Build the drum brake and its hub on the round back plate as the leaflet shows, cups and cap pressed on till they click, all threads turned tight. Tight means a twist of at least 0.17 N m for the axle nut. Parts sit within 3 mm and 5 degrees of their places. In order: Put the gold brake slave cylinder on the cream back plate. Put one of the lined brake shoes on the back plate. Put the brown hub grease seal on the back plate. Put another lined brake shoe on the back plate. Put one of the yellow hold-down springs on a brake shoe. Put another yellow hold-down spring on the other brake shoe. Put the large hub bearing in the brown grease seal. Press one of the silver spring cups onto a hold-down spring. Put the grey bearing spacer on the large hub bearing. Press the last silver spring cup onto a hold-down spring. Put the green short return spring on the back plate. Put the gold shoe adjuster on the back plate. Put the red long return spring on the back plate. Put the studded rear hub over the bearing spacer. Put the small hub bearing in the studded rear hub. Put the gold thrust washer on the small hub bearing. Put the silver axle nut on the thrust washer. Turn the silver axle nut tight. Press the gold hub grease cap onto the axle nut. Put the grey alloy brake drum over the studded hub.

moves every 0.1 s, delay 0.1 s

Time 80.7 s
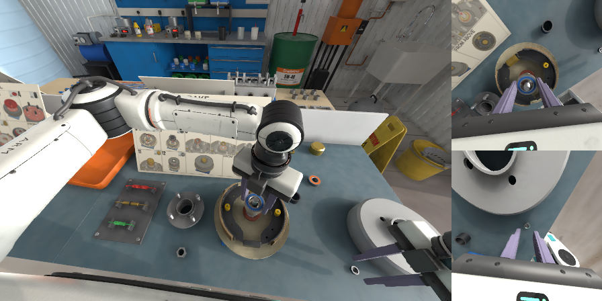C547 R588619259473596498507500400035e633539192 L521598294500600500581500442053e447532308 E506547

L500505500
L500505500
L500505500
L500504500
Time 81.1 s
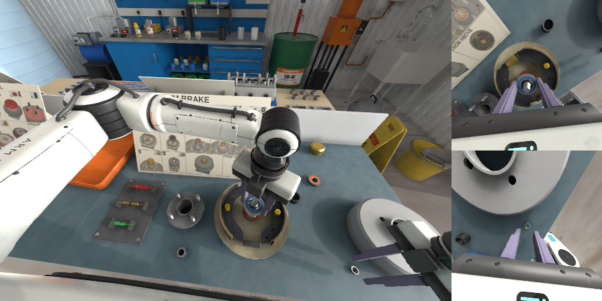C547 R588620259473596498507500400035e633539192 L521601294500600500581500442053e447533308 E506547

L500505500
L500506500
L500505500
L500505501
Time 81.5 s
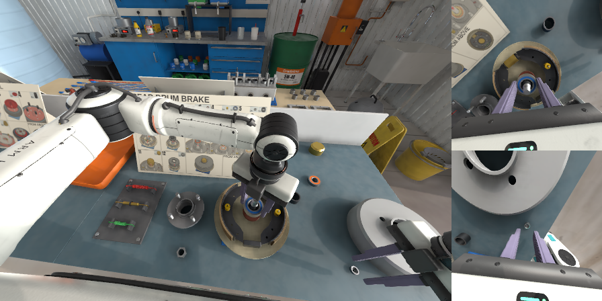C547 R588620259473596498507500400035e633539192 L521603293500600500581500442053e447534308 E506547

L500505501
L500505501
L500505501
L500505501
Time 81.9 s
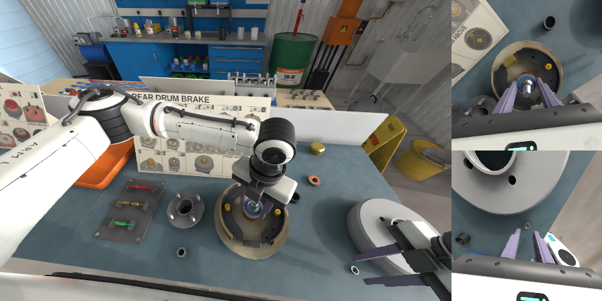C547 R588620259473596498507500400035e633539192 L521606293500600500581500442053e447535308 E506547

L501505501
L501505501
L500505501
L500505501
